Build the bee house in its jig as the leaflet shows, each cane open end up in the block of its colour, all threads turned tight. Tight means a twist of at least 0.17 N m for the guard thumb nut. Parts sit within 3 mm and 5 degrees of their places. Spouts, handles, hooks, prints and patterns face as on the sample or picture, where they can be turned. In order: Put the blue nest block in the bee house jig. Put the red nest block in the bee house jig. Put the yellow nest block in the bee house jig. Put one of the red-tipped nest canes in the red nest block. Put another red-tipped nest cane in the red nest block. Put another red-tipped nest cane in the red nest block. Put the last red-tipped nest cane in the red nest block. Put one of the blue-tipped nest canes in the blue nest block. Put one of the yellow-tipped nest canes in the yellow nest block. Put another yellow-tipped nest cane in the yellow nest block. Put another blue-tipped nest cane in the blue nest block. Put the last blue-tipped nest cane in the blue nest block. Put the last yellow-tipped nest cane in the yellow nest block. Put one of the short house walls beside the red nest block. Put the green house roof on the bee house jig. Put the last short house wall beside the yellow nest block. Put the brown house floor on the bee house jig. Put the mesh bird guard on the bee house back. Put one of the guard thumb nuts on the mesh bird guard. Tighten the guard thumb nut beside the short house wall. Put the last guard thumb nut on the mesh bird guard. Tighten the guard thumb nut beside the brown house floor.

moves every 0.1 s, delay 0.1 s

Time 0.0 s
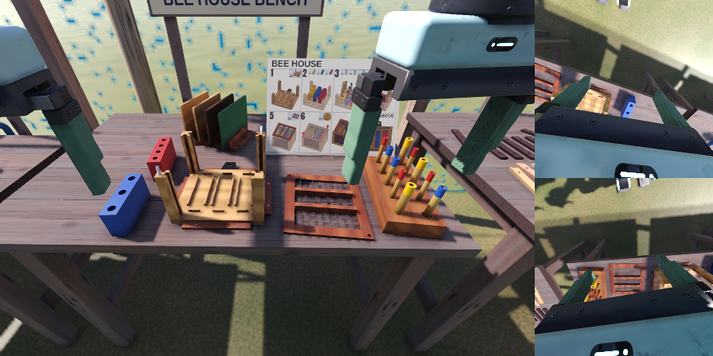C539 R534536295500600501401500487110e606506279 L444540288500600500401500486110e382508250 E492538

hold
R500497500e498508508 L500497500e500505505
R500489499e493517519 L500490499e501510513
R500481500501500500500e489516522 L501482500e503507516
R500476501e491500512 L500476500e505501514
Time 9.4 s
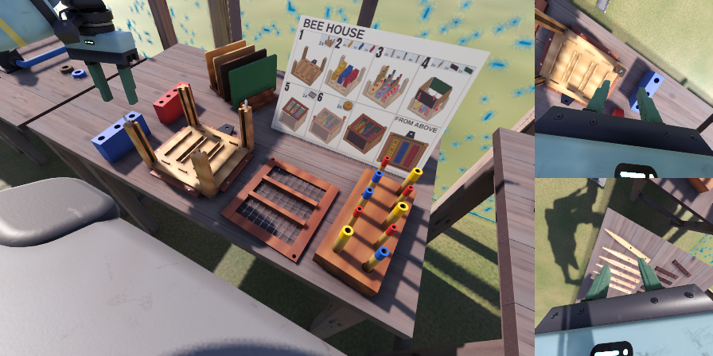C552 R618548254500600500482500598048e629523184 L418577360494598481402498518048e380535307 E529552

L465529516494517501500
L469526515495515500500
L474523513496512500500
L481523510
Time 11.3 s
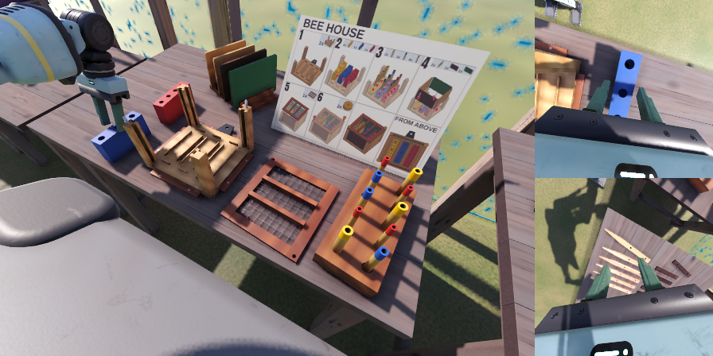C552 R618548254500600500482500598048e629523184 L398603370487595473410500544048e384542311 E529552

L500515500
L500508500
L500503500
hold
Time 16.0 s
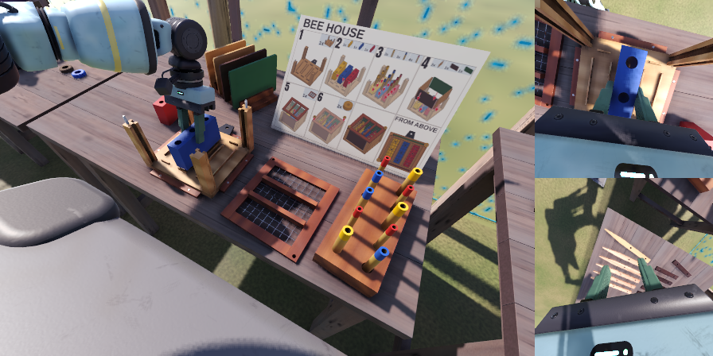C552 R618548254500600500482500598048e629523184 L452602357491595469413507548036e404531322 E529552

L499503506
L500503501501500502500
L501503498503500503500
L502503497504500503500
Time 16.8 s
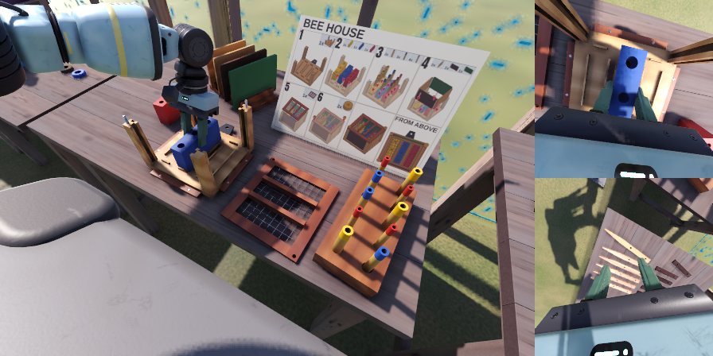C552 R618548254500600500482500598048e629523184 L453605358486595474413501549036e405531323 E529552

hold
hold
L500500500501500501512
hold
L500500500500500500500
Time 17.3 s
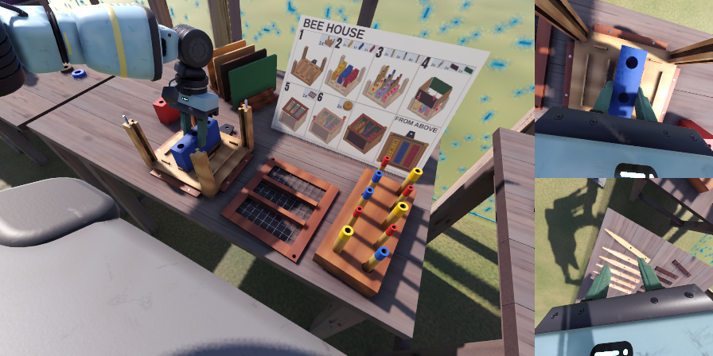C552 R618548254500600500482500598048e629523184 L453605358486595474413500549039e405531323 E529552

hold
hold
hold
L500493500
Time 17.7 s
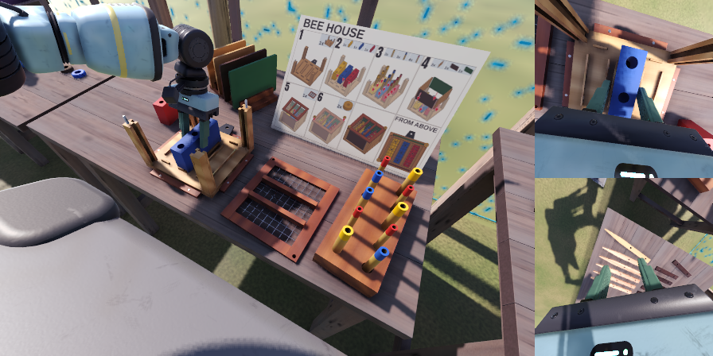C552 R618548254500600500482500598048e629523184 L453605358486595474413500549048e405531323 E529552

L500480501
L497469508502500499500
L491465519504499498500e495486495
L485468530508498496500e494486495
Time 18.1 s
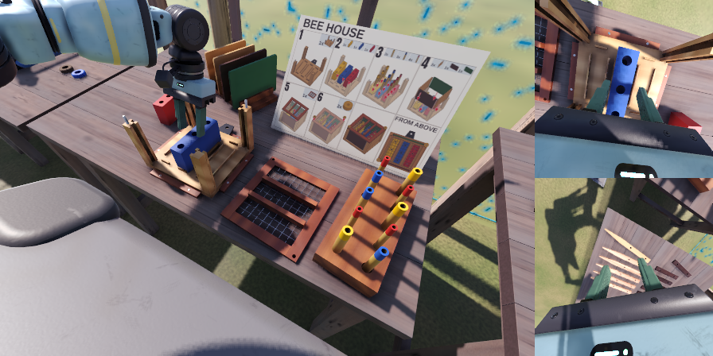C552 R618548254500600500482500598048e629523184 L451594362487596477412500548048e404527322 E529552

L481473539511497494500
L479478544513497493500
L478481545514497493500
L478483547515497493500
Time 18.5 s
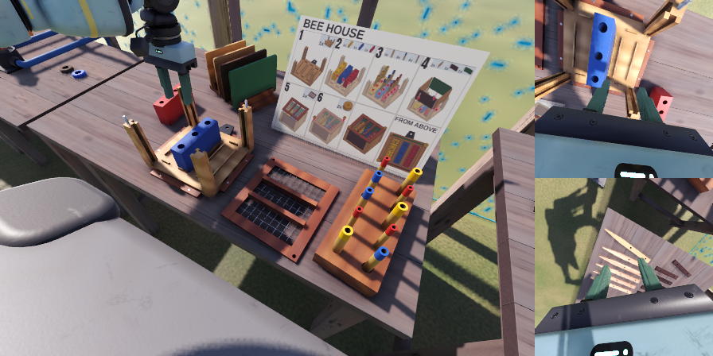C552 R618548254500600500482500598048e629523184 L444585378496600492410500545048e401525320 E529552

L477487547514497494500
L477496547514497495500
L478508546513497495500e507506505
L481520541512498495500
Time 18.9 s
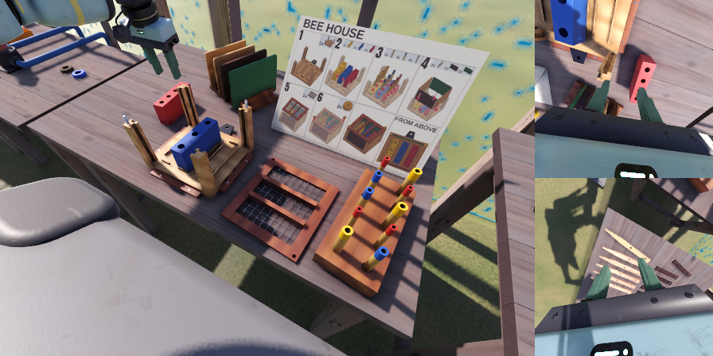C552 R618548254500600500482500598048e629523184 L433582401507599514408500540048e402527321 E529551

L484530535511498496500
L488533526509498497500
L493530517
L496523510503500499500
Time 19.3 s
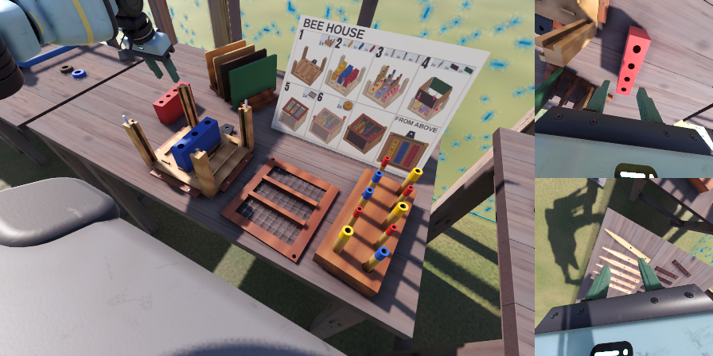C552 R618548254500600500482500598048e629523183 L427593412510596526407500537048e404533322 E529552

L499517504
L500510501
L501505500
L501502500
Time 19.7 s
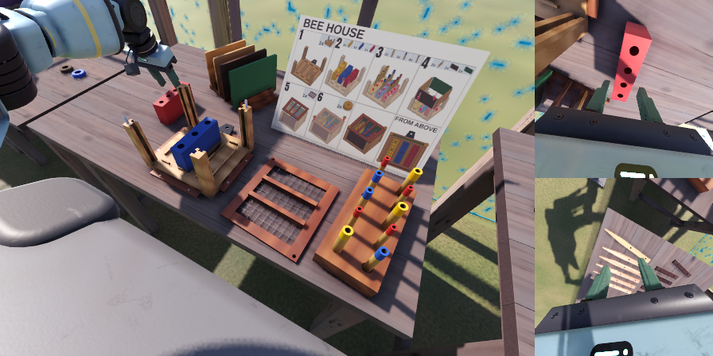C552 R618548254500600500482500598048e629523184 L426599414511595528407500538048e405537323 E529552

hold
hold
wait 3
L500505501499500500500
L500510501
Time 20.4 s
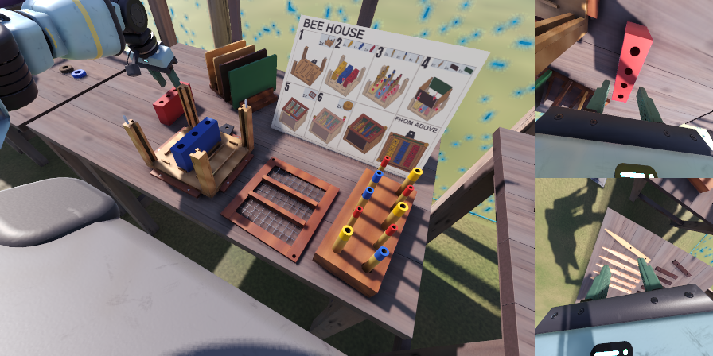C552 R618548254500600500482500598048e629523184 L427599413511595528407500538048e405537323 E529552

L500515501
L499517501500501500500
L500518500
L501515500
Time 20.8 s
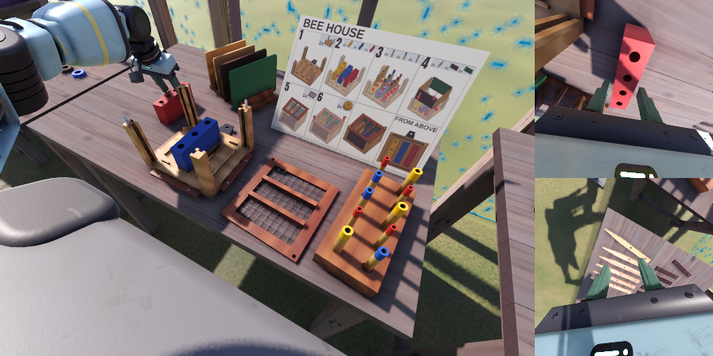C552 R618548254500600500482500598048e629523184 L426605414511596527408500538048e407540324 E529552

L500509500
hold
hold
hold
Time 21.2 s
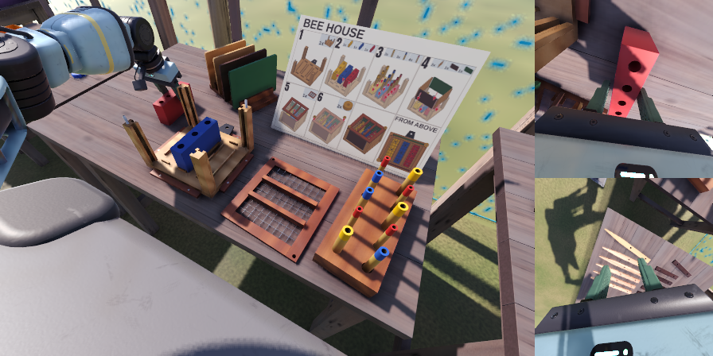C552 R618548254500600500482500598048e629523184 L426610414511596527408500538048e407542325 E529552

L500500500500500500478
hold
hold
hold
hold
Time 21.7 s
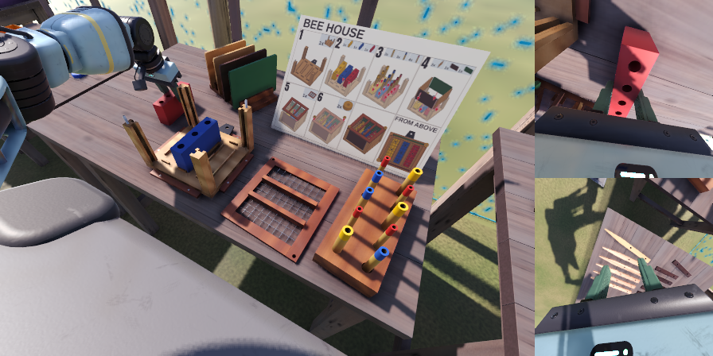C552 R618548254500600500482500598048e629523184 L426610414511596527408500538036e407542325 E529552

hold
L501492499e498493499
L502480497e494485497
L505465493
L508454488
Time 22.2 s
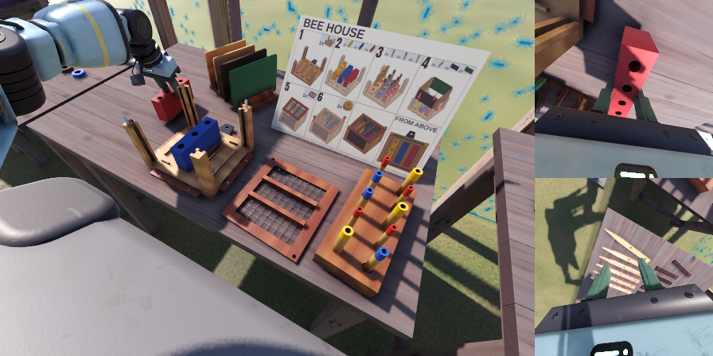C552 R618548254500600500482500598048e629523183 L428602412511596527408500538036e405537323 E529552

L510450485500501499500
L511450484
L512451483499501499500e490478491
L514450482
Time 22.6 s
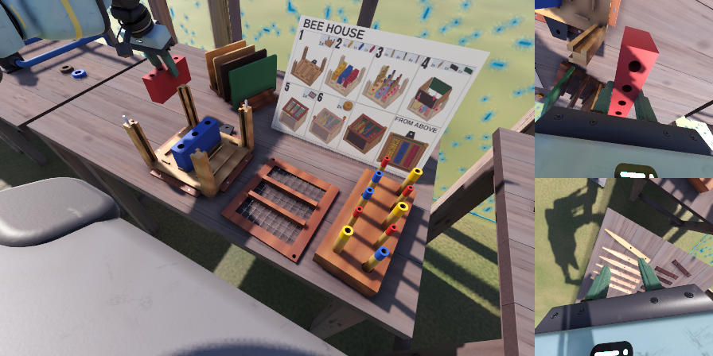C552 R618548254500600500482500598048e629523183 L433580406513596527408501540036e398528319 E529551

L517458476499501499500
L522471469500502499500
L526487464500502499500
L530499460499502498500
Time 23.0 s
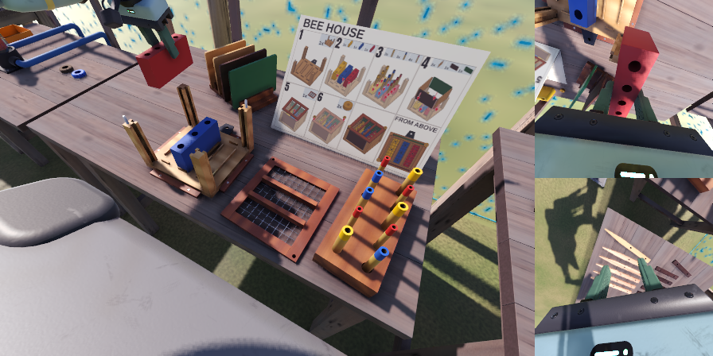C552 R618548254500600500482500598048e629523184 L440567395514595526409502541036e394524316 E529552

L532508458499503498500e486503491
L532514458499503498500e489503493
L532518459499503498500e492504495
L530521460499502498500e495504497
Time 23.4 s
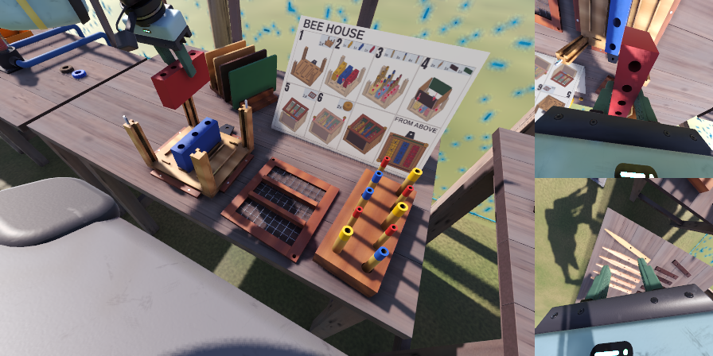C552 R618548254500600500482500598048e629523184 L453571377517595525411505544036e388525312 E529551

L529524462499502498500
L527528464499502499500
L522535470500502499500
L515540479
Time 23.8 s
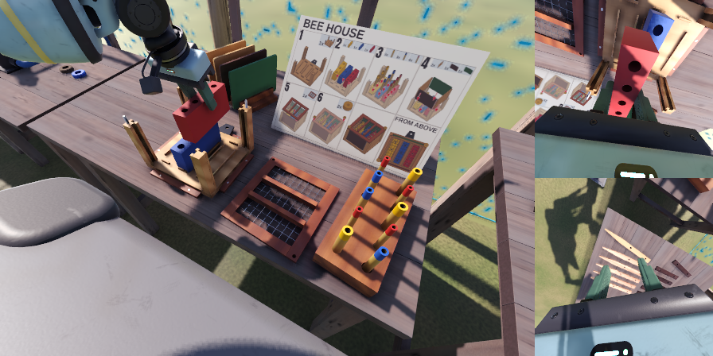C552 R618548254500600500482500598048e629523184 L466582360520595524412506547036e386527311 E529552

L508539488
L503533495e505505504
L501525499
L500516500500501500500
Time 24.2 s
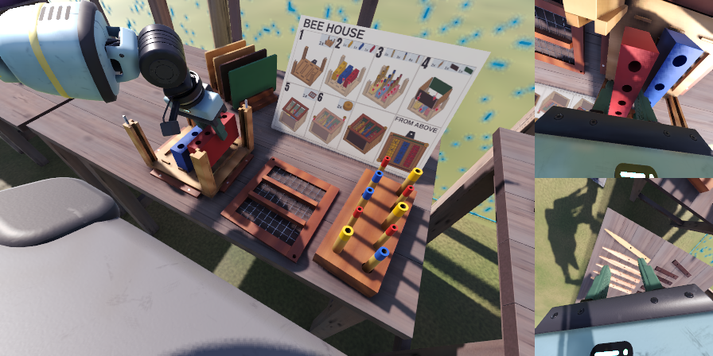C552 R618548254500600500482500598048e629523183 L469598355521595524412507548036e388531313 E529552

L500510500
hold
L500501500
hold
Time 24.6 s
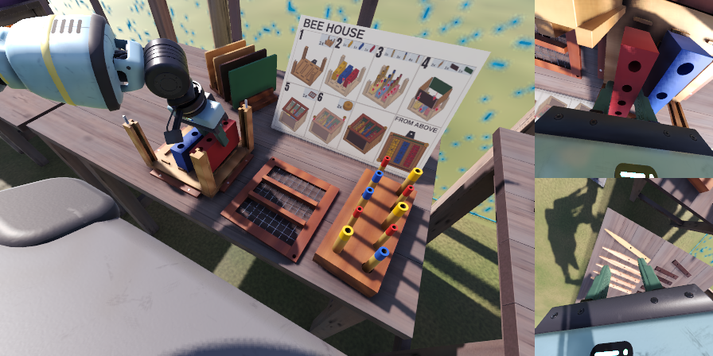C552 R618548254500600500482500598048e629523184 L469602356521595524413507548036e388532314 E529552

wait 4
L498502499
L495504498499500500500
L494505497
L494504498
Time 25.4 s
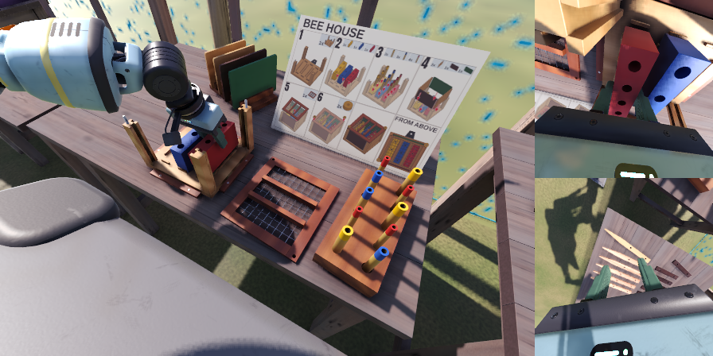C552 R618548254500600500482500598048e629523184 L467603355521595523413508548036e388532313 E529552

L498503499501500502500
L502503500501499504500
L503504501501499505500
L503503501501500504500
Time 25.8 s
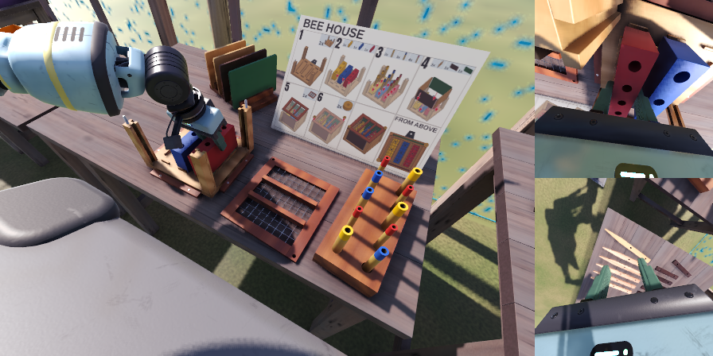C552 R618548254500600500482500598048e629523184 L467605355517596524412503548036e389532314 E529552

L502502500500500503500
hold
hold
L500501500500500500500
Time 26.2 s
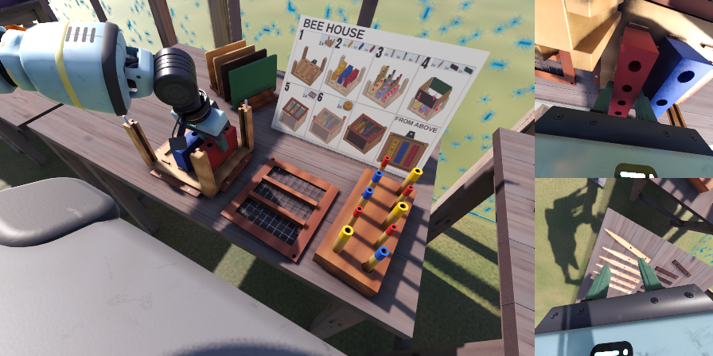C552 R618548254500600500482500598048e629523184 L468605355514596524412501548036e391532315 E529552

hold
hold
R503501508502505502500
R506501516503509504500
R508501522504513505500
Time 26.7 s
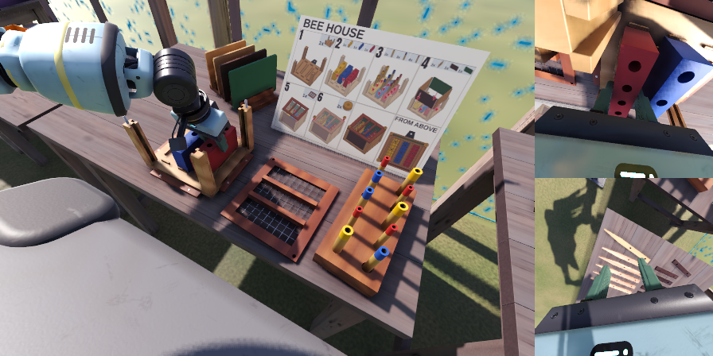C552 R619548255499600501485499599048e629523184 L468605355514596525412501548036e391532315 E529552

R509501525505515505500
R510501526506516506500
R511501526507516506500
R511501527506516506500
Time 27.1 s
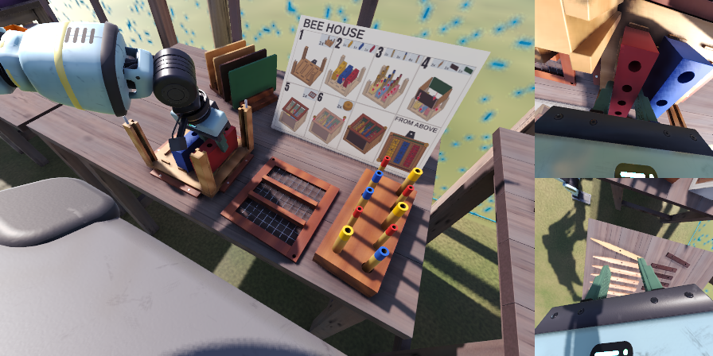C552 R622548265492599509507492599048e629523189 L468605355514596525412501548036e391532315 E529552

R511501527506516506500
R510501527506516506500e499499510
R511501526506516506500e499499510
R511500527506516506500e499500511
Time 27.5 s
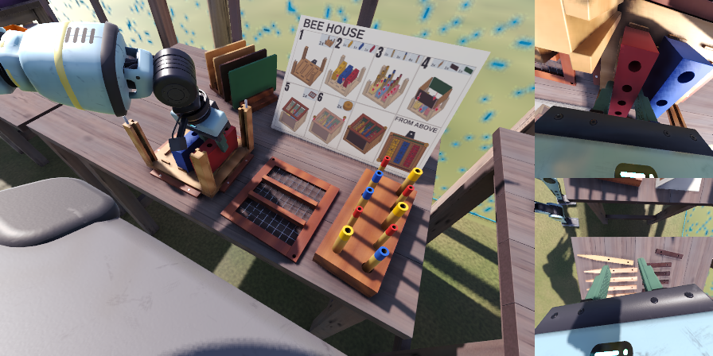C552 R628549278485596522535484592048e629524195 L468605355514596525412501548036e391532315 E529552

R511501527506516506500e499502511
R511501527506516506500e498500510
R512501526506516506500
R512500527507516505500
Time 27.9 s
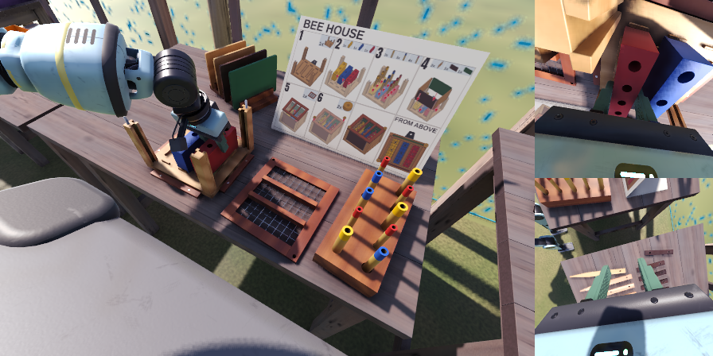C552 R633549290483592534557481580048e628523200 L468605355514596525412501548036e390532315 E529552

R512501527506516506500
R512501526506516506500
R512500527506516506500
R512500527506517506500
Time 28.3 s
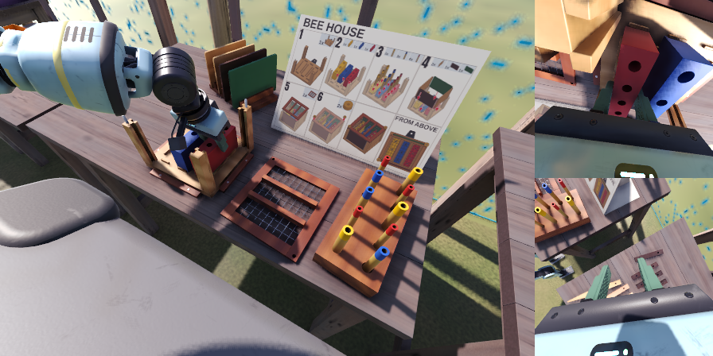C552 R638549301485587546577481561048e627525206 L468605355514596525412501548036e390532315 E529552

R512501526506516506500
R512501526506516506500
R513500527506516506500
R513500527506516506500
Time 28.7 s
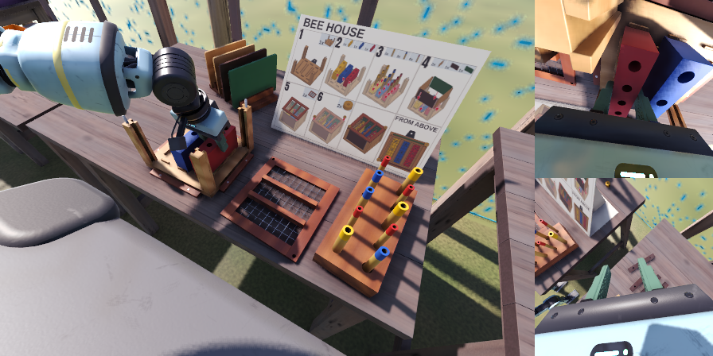C552 R643548313489581557591485539048e625526212 L468605355514596525412501548036e390532315 E529552

R513501526506517506500
R513500526506516505500
R513500526506516505500
R513501526506516506500
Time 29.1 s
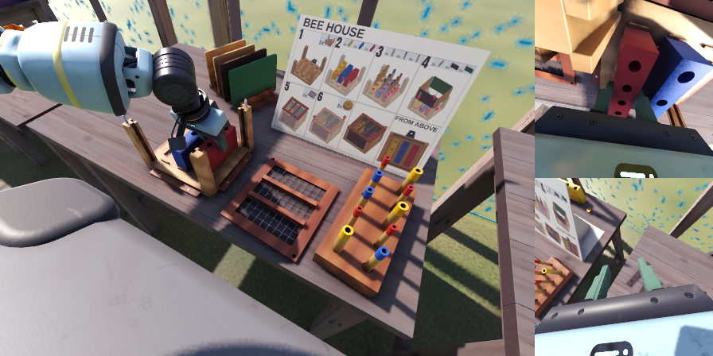C552 R649548324497575566598491515048e623527220 L468605355514596525412501548036e390532315 E529552

R513501525506516506500
R511500521505514505500
R509500516504510503500
R505501509502505502500
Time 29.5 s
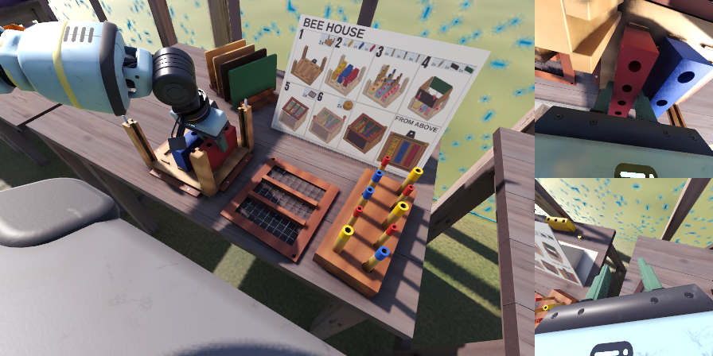C552 R654549333505570571600498495048e620527226 L468605355514596525412501548036e390532315 E529552

hold
R500500500500501500500
hold
hold
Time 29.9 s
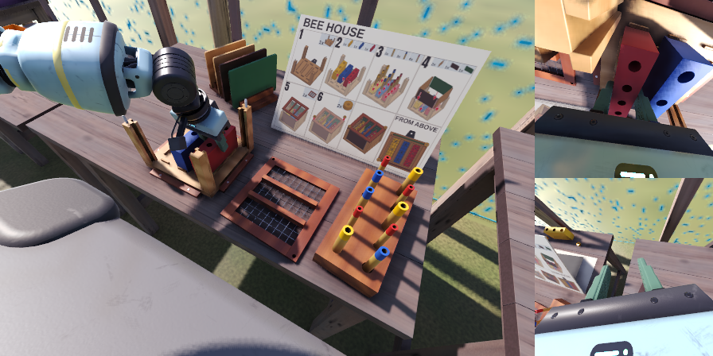C552 R655549336507569572599500490048e619528228 L468605355514596525412501548036e390532315 E529552

hold
L500501500500500500512
hold
hold
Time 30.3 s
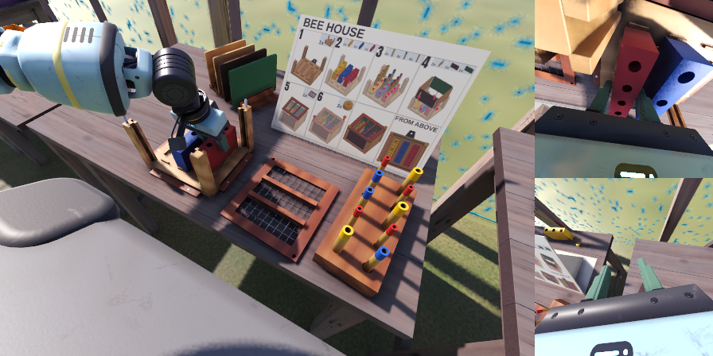C552 R655549336508569572599500489048e619528228 L468605355514596525412501548048e390532315 E529552

hold
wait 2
R497500493498499500500 L500492500
R491500480494497499500e508492480 L500479500
R484498466491496499500 L496465501e494489494
